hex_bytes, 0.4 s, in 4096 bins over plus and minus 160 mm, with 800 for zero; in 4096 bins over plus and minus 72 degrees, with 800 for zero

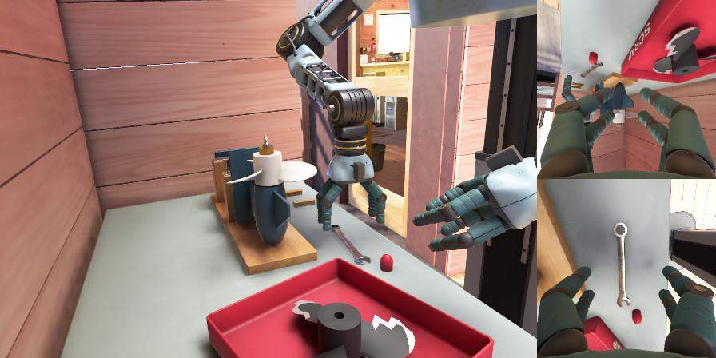R 146 297 691, 0 100 0, 99 0 16, 94, tips 19 -54 131, 19 56 132, -19 55 131, -19 -55 132. L 211 211 449, -65 57 50, -61 0 -79, 34, tips 19 25 131, 19 -25 131, -19 -25 131, -19 25 131. Base. Camera 355, -2 29 96, 100 7 0

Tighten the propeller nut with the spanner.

7E67B08818008008007298008D875F80075678E80073F7738008AA78E800800800800800800B2B800800800800800800800800800800800800800800800
